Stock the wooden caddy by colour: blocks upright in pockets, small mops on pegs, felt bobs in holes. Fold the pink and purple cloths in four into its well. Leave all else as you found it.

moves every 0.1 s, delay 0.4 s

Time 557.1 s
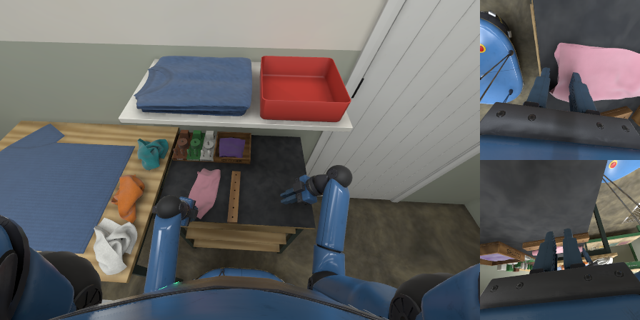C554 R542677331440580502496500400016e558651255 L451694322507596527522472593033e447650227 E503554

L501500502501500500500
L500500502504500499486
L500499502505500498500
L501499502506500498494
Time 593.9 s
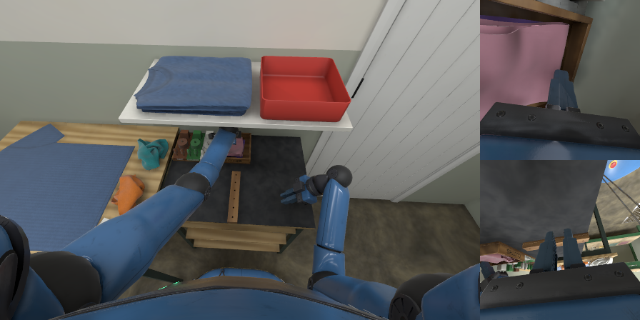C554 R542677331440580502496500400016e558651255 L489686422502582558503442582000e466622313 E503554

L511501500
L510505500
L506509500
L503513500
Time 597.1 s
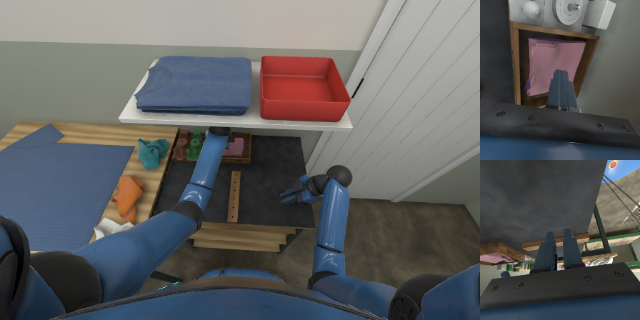C554 R542677331440580502496500400016e558651255 L482674402502587549504451587000e460636297 E503554

R500500500500500500507 L498497495500500500514
R500500500500500500514 L495495489501500500516
L491492482502500500500
R500499499500500500521 L488490477503500500525
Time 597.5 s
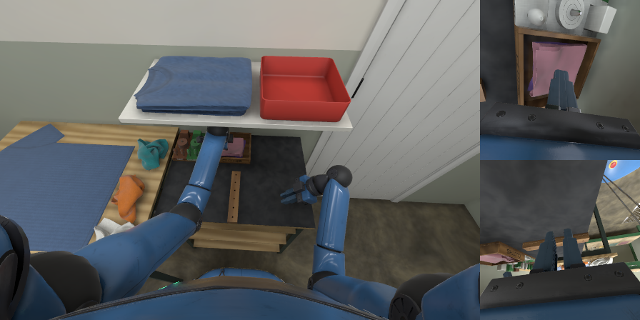C554 R542677331440580502496500400016e558651255 L481674401502588548504452587000e460637296 E503554

L486489473503500500500
R500500500500500500507 L485488471503500500513
R500500500 L484488470503499500500
R500500500500500500508 L484488470503499500511
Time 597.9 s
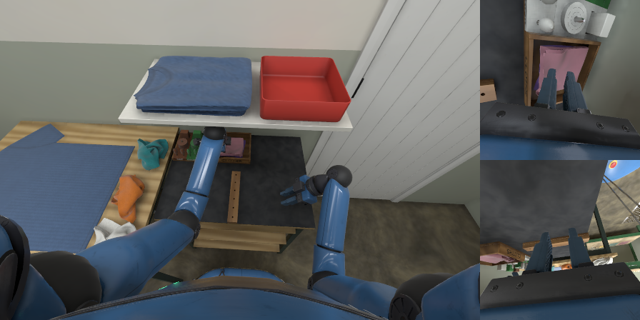C554 R542677331440580502496500400036e558651255 L478672395502587550504450586023e458640292 E503554

L484488470503500500500
R500499500500500500507 L484488470502500500508
L483488469
R500500500500500500507 L483488470500500500508
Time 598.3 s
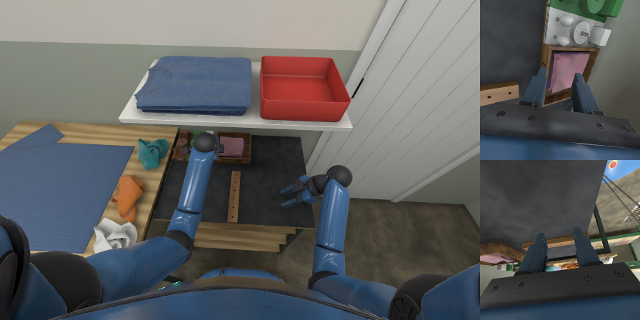C554 R542677331440580502496500400050e558651255 L471666382502584554503446584048e455646279 E503554

L483489470
R500500500500500500507 L483489470499500500508
L483488470
R500499499500500500507 L483488470500500500508
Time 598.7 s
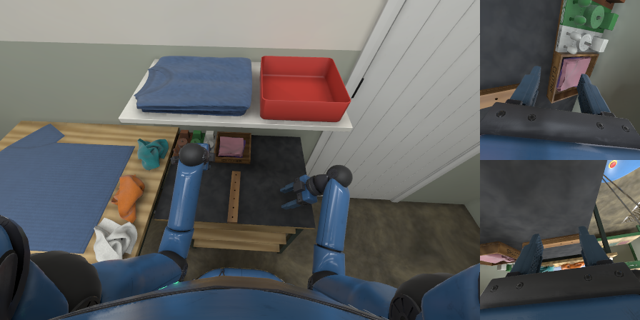C554 R542677331440580502496500400065e558651255 L464661368502582557503443582067e451650267 E503554

L483488470
R500500500500500500507 L483489470500500500506
L484490472
R500500500500500500508 L486491475499500500504
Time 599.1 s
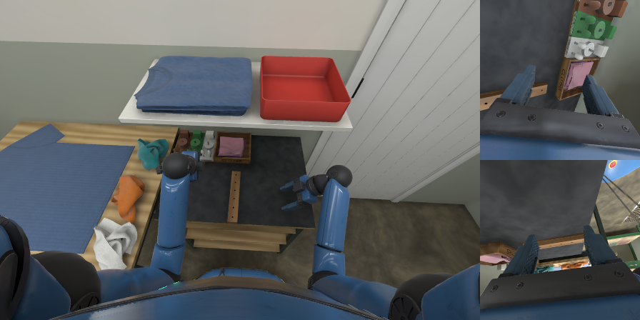C554 R542677331439580502496500400080e558651255 L456655353502582557503443582084e448652255 E503554

L489493481
L492495487
L496497493
hold
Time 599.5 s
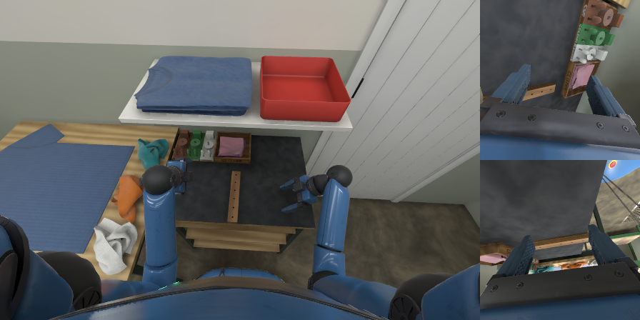C554 R542677331439580502496500400093e558651255 L450651342502582557503443582094e447652247 E503554

hold
hold
hold
hold
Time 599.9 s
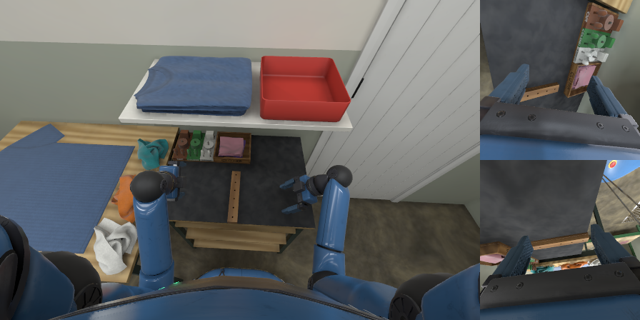C554 R542677331439580502496500400094e558651255 L447649337502583556503444583094e447652243 E503554

hold
hold
hold
hold
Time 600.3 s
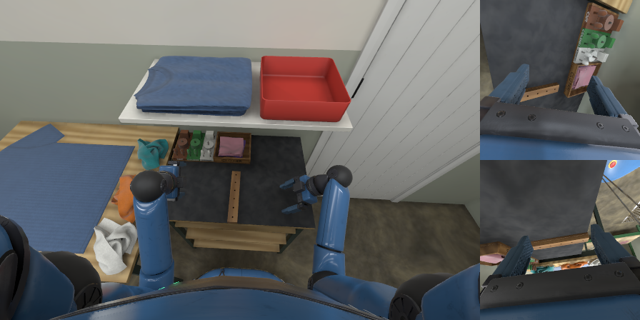C554 R542677331439580502496500400094e558651255 L447649337502583556503444583094e447652244 E503554

hold
L500500500
